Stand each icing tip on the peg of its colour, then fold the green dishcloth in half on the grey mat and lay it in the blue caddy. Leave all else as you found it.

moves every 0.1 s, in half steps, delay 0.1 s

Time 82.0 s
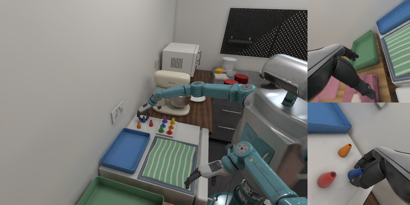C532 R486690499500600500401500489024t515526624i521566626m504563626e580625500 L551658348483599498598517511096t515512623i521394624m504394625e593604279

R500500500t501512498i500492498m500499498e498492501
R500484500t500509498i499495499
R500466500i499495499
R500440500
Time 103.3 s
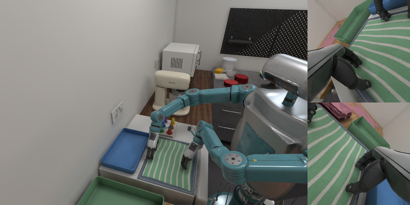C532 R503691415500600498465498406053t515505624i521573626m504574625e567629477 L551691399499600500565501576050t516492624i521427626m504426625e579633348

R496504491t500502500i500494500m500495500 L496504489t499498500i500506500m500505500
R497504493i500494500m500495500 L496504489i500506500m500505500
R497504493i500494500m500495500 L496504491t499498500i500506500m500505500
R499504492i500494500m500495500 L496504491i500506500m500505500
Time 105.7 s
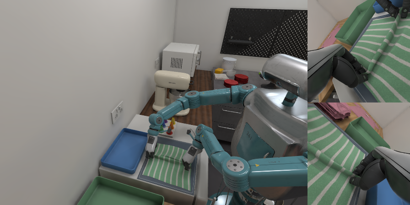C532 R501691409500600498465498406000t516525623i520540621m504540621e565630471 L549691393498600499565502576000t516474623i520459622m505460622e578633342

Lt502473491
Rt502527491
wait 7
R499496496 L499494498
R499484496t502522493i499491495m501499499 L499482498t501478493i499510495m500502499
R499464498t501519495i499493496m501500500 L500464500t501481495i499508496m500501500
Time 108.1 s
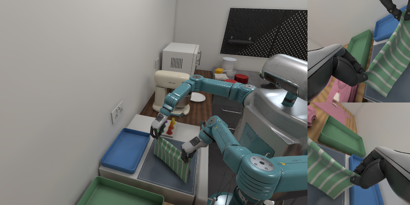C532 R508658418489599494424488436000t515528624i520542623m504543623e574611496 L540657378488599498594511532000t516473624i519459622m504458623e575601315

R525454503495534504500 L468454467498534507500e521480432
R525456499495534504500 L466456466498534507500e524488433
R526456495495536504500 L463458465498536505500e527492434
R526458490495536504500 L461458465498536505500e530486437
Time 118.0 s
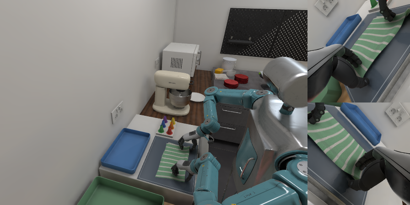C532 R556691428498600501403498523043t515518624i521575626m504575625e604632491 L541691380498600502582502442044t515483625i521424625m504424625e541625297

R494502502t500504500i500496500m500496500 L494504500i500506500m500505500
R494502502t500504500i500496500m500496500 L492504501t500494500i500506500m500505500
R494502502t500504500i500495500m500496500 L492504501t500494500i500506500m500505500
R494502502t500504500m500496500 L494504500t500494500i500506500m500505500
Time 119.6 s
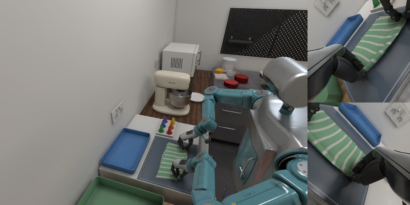C532 R552691429498600500403498523006t515533625i522552626m504557626e603631491 L537691382498600502582503442004t516467625i522448626m504447626e540625297

Rm500494500 Lt500489497i499508497m500504498
Rt500507499m500498499 Lt500483494i498513495m500506497
Rt501514497i499494498m500498498 Lt501479493i498515494m501508497
Rt502520494i499490496m500496497
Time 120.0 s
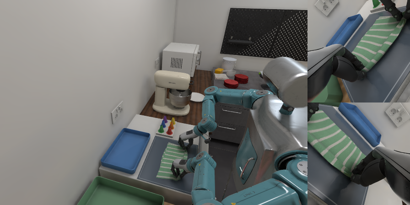C532 R552691429498600500403498523003t515532625i521548625m504553625e603631491 L537691382498600502582503442001t516465625i521449626m504449625e540625297

Rt502520493i499488495
Rm500496499
Rt502520493
hold
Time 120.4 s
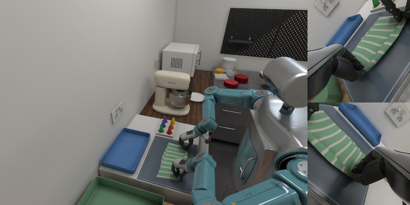C532 R553691429498600500403498523000t516534625i524548625m504550624e603631491 L537691382498600502582503442000t516464625i521449626m505449625e540625297

Rm501497499
hold
R498502501 L499504496
R496496501 L497498497
R494486502 L496488500
R494474500 L494476500i499515494
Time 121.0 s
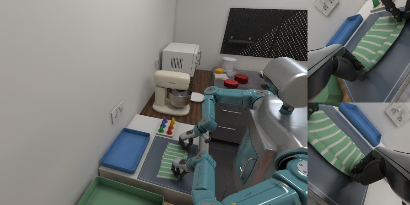C532 R552690429498600500403498523000t516534625i524548625m505550624e603630491 L537690381499600502582502442000t516464625i521449626m505449625e540624297

R492466501 L494466502
R493464503 L493466503
R494470502 L493472503t500479492m500507497
Rt501520493 L496484501
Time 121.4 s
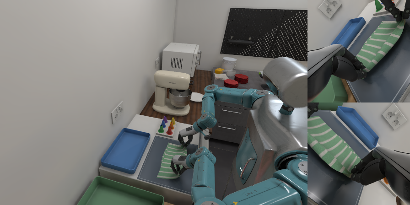C532 R551684429498600500403498523000t516534625i524548625m505550624e603628491 L536684382499600502582502442000t517465625i523450625m505450625e540621297

R498496501
hold
R500500500
hold
R500500500
R496486501t501519494e496486501 L496488501t500480493e498484501
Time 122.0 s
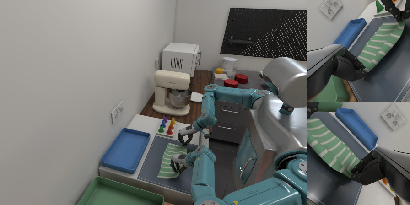C532 R550683429498600500403498523000t516534625i524548625m505550624e602627492 L535683382499600502582502442000t516465625i523451625m505450626e539620297

R491468504t501518494i496490495e493474503 L491468504i497512495
R481446505501500502500i496490496 L481444507t500481493m500505497
R471430509 L471428509501500502500i496511495
R456418512501500504500t501517495 L457418512501500504500t501482494
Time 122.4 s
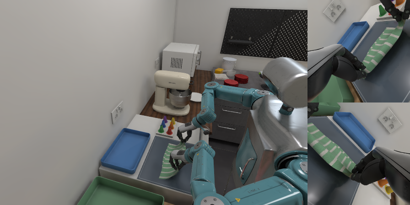C532 R547672430497600501403497523000t515535625i522549625m505550624e601621492 L532672383498600502582503442000t515464625i524452625m505452625e539613297

R441416514502498506500 L444418515502500506500e499450498
R427424515503498507500 L427426517505500507500e501456502
R416436516503498507500 L415436519505500507500e500466504
R413448518501500508500 L413448518504498505500e498476511
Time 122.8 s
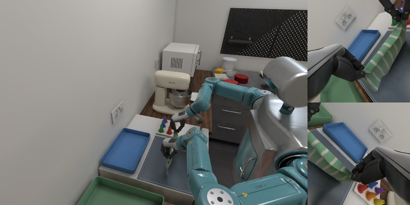C532 R532657433493600502403493522000t515535625i522549625m505550625e597612490 L517657387494600504582507443000t513463625i520450626m505451625e538604297

R415454517501500508500 L415452517505498507500t504484495
R423460516501498508500 L425460516
R432466513502498506500 L432466513502500506500
R443472513502500506500e483484483 L442472511504500505500
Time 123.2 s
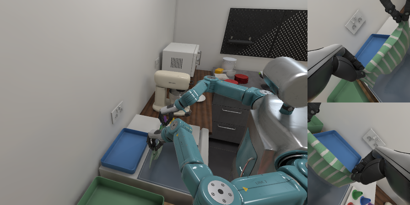C532 R517649436489599503403489521000t515535625i522549625m505550625e594610487 L503649390491599506582511443000t513463625i520449626m505451625e538602299

R453478511502500506500e486486486 L454478509504500505500
R471486507 L472486504
R488496502 L488492502
hold
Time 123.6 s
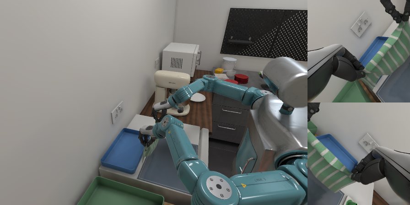C532 R509645438487599504403486521000t515535625i522549625m505550625e590607484 L494645391489599508581514444000t513463625i520449626m505451625e537601302

hold
hold
R500500500
hold
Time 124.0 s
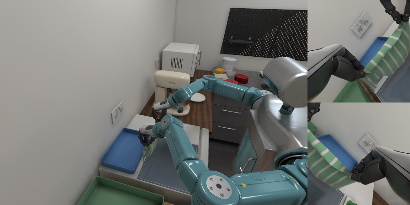C532 R509645438487599504403486521000t515535625i522549625m505550625e590607484 L494645391489599508581514444000t513463625i520449626m505451625e537601302

hold
hold
hold
hold
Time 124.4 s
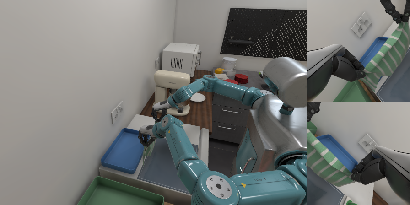C532 R509645438487599504403486521000t515535625i522549625m505550625e590607484 L494645391489599508581514444000t513463625i520449626m505451625e537601302

hold
hold
hold
hold
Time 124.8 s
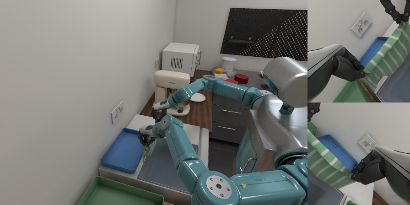C532 R509645438487599504403486521000t515535625i522549625m505550625e590607484 L494645391489599508581514444000t513463625i520449626m505451625e537601302

hold
R482502509504500522500 L481502507511498519500
R462502519507500542500 L460502513524498536500
R443504526509500552500 L440504523531500542500
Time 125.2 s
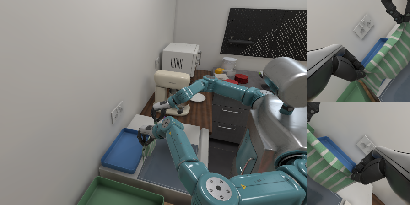C532 R506645439477597505405476521000t515535625i522549625m505551625e591608484 L492645392480597513580524445000t513463625i520449626m505451625e537602302

R428502529512500553500 L425502528531500544500e499556503
R418506533512500553500 L418506531532500546500e499568515
R415508534511500551500 L416508532530500544500e502580527
R415512534508500540500 L413512531523500534500e503570542
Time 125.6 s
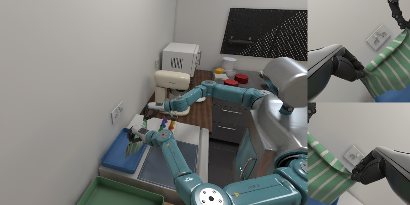C532 R487645446440579513423439517000t515536625i522549625m505551625e591619484 L473645400449579534565561456000t513463625i520449626m505451625e537617303

R412514533506500528500 L411514531515500522500
R409514532e464516449 L411516529509500512500
R411520531e459506441 L412522529
R420524526501500502500e458506433 L419526524
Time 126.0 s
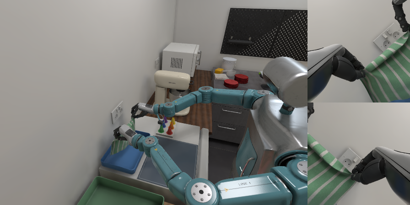C532 R469648453431571515431430515000t515536625i522549625m505551625e584624474 L454648406442571540559570460000t513463625i520449626m505451625e537624317

R431532522e461512425 L429528522
R451542516e469520428 L449540517
R476558509e483530444 L476558509
R494568502 L494570502
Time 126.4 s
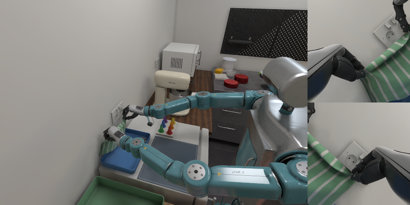C532 R458657456431571515431429515000t515536625i522549625m505551625e578627460 L443657409442571540559571460000t513463625i520449626m505451625e540629335

R507558497498500494500 L507560497497500497500
R515544494498500488500 L518546496492500490500
R519534495496500484500 L521534492491498486500
R521534494496500482500 L521536492490498485500
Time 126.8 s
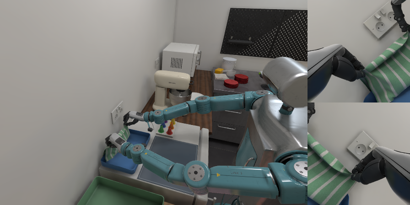C532 R461668455436576513426434516000t515536625i522549625m505551625e579631459 L446667408446575537562566458000t513463625i520449626m505451625e541632335

R529536491494500479500 L528538494487500482500
R540542487492500469500 L541540491482500475500
R551546483492500460500 L553548482477500468500
R555546481493500458500 L556550479475500462500
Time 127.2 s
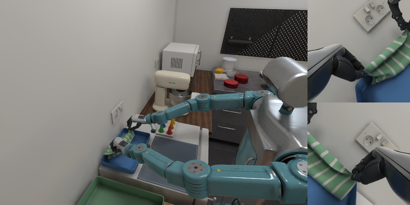C532 R469676453453588510415452519000t515536625i522549625m505551625e581629464 L455676406459587527572549451000t513463625i520450626m505451625e538623331

R555548481490500457500e499474513 L554550480473500461500e493438515
R549544484490500457500 L549544484473498463500e499464520
R544540486491500459500 L548540486477500466500e502488510
R536532487492500467500 L541532489482500470500e501508504
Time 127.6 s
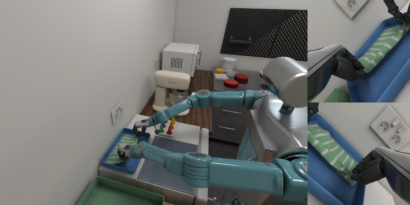C532 R481686449480598504404480521000t515535625i522549625m505550625e580625466 L466686402483598511581520445000t513463625i520450626m505451625e537615333

R528526489495500474500 L531526492485500478500
R518514496496500484500 L518516496491500486500
R508506499 L508508499
R502502499499500498500
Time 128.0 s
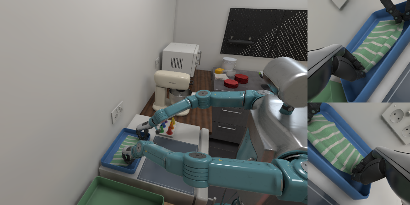C532 R485690447492600501403492521000t515535625i522549625m505550624e580625465 L471689401493600504583508444000t513463625i520450626m505451625e538616334

R500502500
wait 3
R500498500t501515495i498490496m500498499 L501504497t503485495i500511496m500503499
Rt501507497i499500499m499505500 L503502497t503494497i501502499m499496500
R503498501t500496499i500512501m499512501 L504500499t502506499i501488500m499486500
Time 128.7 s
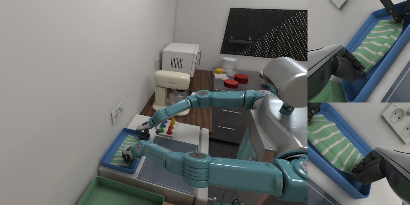C532 R485690447493600501403493521000t515535625i521549625m505550624e580625464 L471690401494600504583507444000t513463625i520450626m505451625e538616334

R504498500t500490499i500518501m500514500 L502500499t502511500i500484500
R504496499t500488500i500519499m500514501 L502498499t501513500i500481499m500485500
R501492497t500492501i500512499 L502494499t500508500i500488499m501491500
R501480497t500497500i500504499 L502480499t500503500i500495500
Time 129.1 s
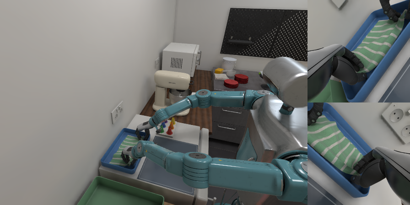C532 R486689447493600501403493521025t515526624i521566626m504566625e580624466 L472689400494600504583507444024t515474624i521434625m504435625e537615333

R500464500 L500464500m500498501
R502440499 L503438501
R511422496 L512420498499500498500i500501500
R538410488e519446546 L538410488e495422453
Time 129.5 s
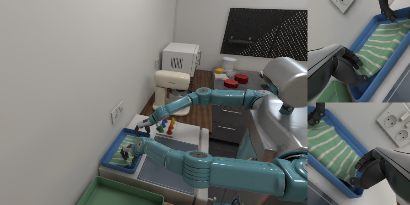C532 R486680447493600501403493521028t515525624i521568625m504568625e581619470 L472680400493600504583508444029t515475624i521431625m504431625e536608329

R567414479 L567414479e500412438
R586430474 L586430472e506420431
R590450473 L589450471e510438436
R582466473 L584466473
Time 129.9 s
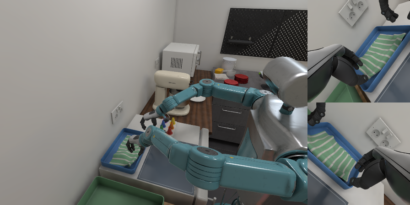C532 R500664443492600501403492521028t515525624i521568625m504569625e588609481 L486664396493600504583508444028t515475624i521432625m504431625e537592316

R573474477 L573474477
R557478481 L557478481
R544484486 L544484486
R522492492 L525490493
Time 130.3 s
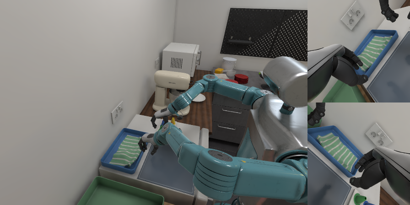C532 R514658438492600501403492521028t515525624i521568625m504568625e593607487 L500658392494600504583508444028t515475624i521432625m504431625e539587308

R507498497
R500500500
hold
hold
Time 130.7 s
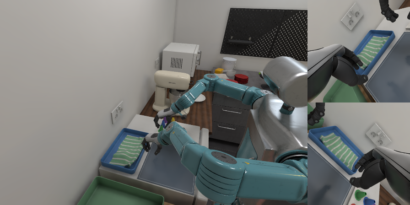C532 R516657438493600501403493521028t515525624i521568625m504569625e593607487 L502657391494600504583507444028t515475624i521432625m504431625e539586308

hold
hold
hold
hold
